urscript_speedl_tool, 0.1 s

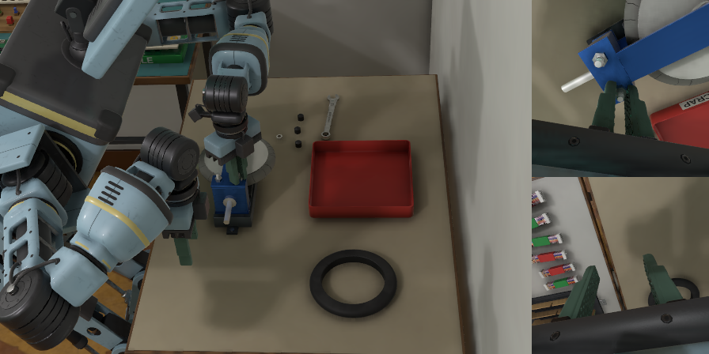R -227 1086 1063, -1 100 0, 9 0 100, 52. L -160 1198 1365, 0 100 0, 72 0 70, 12. Base. Camera 1322, -6 66 75, 100 9 0

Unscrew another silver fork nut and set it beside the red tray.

speedl(in_tool([0.000, 0.000, 0.000, 0.00, 0.00, 0.00]), a=5) # right
rq_move(134) # right
speedl(in_tool([0.000, 0.000, 0.000, -0.01, -0.01, -2.00]), a=5) # left
rq_move(255) # left
set_base([0.000, 0.000, 0.00])
